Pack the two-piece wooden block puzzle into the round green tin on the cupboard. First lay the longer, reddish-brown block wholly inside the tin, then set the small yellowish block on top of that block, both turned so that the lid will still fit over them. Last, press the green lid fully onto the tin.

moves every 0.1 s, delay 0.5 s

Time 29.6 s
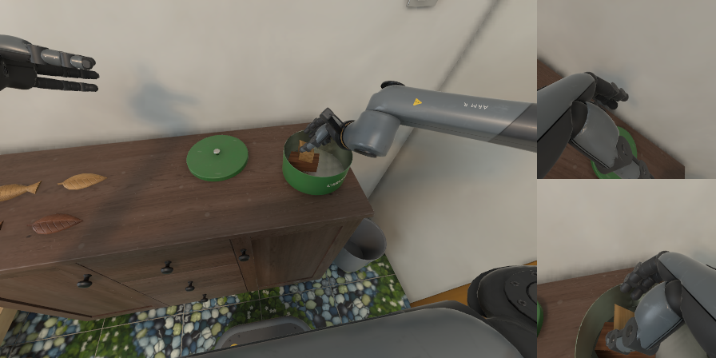C551 R525599367445581521531497595055t517511623i527582625m506583625r487540566e615541284 L420543346582536544557461427096t517513622i529394624m506393625r482393621e387591253

R448503506500487487500
R447504506500487487500
R449507507500487487500
R450510507500487487500
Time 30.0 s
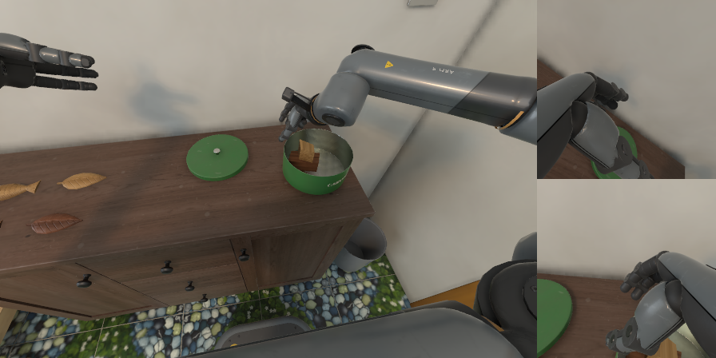C552 R505595369459590510510493599055t517511623i527582625m506583625r487540566e603545300 L420543346582536544557461427096t517513622i529394624m506393625r482393621e387591253

R451514506500487488500
R453518505501487488500
R457520505501488489500
R466517504501491491500
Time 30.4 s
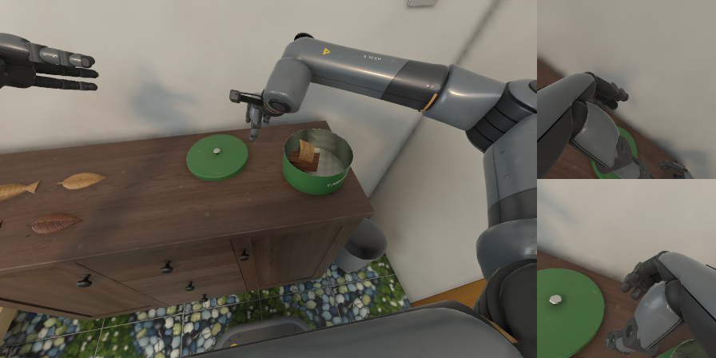C552 R484598372476597503489494599055t517511623i527582625m506583625r487540566e582548315 L420543346582536544557461427096t517513622i529394624m506393625r482393621e387591253

R478513503500494494500
R491506502500497498500
hold
R501500500
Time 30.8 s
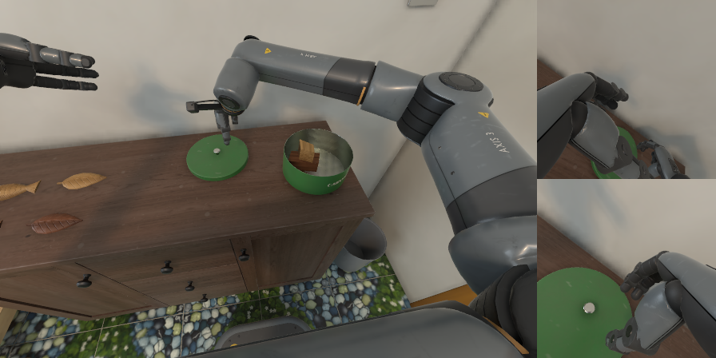C552 R464605374495600500469499595055t517511623i527582625m506583625r487540566e559549322 L420543346582536544557461427096t517513622i529394624m506393625r482393621e387591253

hold
R500503500t500504500i500497500m500496500
R501511500t500506500i500495500m500494500
R501521500
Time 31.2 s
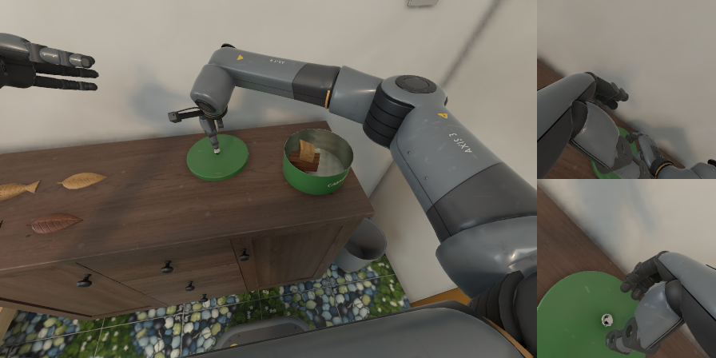C552 R458608375500600500464501593055t517511623i527582625m506583625r487540566e551550322 L420543346582536544557461427096t517513622i529394624m506393625r482393621e387591253

R501527500t500504500i500495500m500494500
R501527500t500504500i500496500
R501523500t500506499i500496499m500496499r500500499
R501516500t500501500i500498500m500499500r500500501
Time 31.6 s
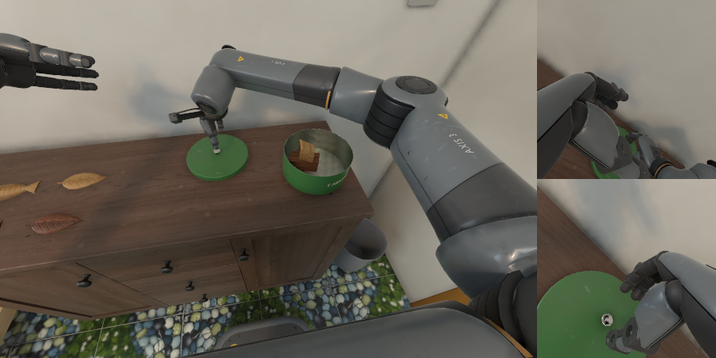C552 R458610375500600500464500593049t517514624i527580625m506580625r487540566e552551322 L420543346582536544557461427096t517513622i529394624m506393625r482393621e387591253

R500508500t500500501
Rt500499500m500501500r500500501
Rt500499500i500501500
hold
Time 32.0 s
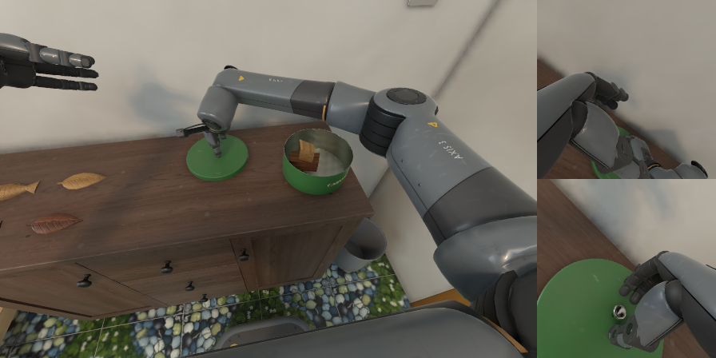C552 R459621375500600500464500593038t517519623i526574625m506574625r487540566e551556321 L420543346582536544557461427096t517513622i529394624m506393625r482393621e387591253

Rt500503500i500496500m500496500
R500504499t500504500i500495500m500495500
Rm500495500
Rt500505500i499493499m500495500
Ri499494500m500495500
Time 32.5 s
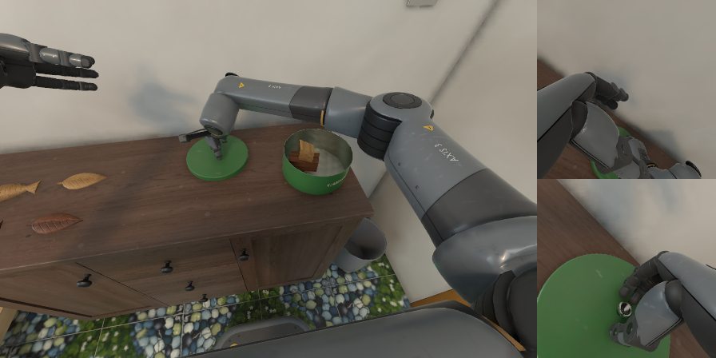C552 R459623375500600500464500593037t517520623i526573625m506574624r487540567e550557322 L420543346582536544557461427096t517513622i529394624m506393625r482393621e387591253

Rt501505500i499495500m500495500
Rt501505500i500495500m500495500
Rt501506500i499494500m500495500
Rt501507500i499493500m500501500
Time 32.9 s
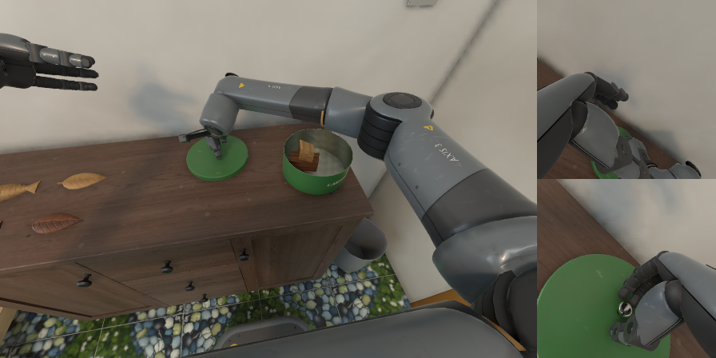C551 R458623375499600500464500593030t516522623i526569625m506568624r487540567e550557322 L420543346582536544557461427096t517513622i529394624m506393625r482393621e387591254

Rt501508499i500499499m500501499
Rt500507499
Rt500506500
hold
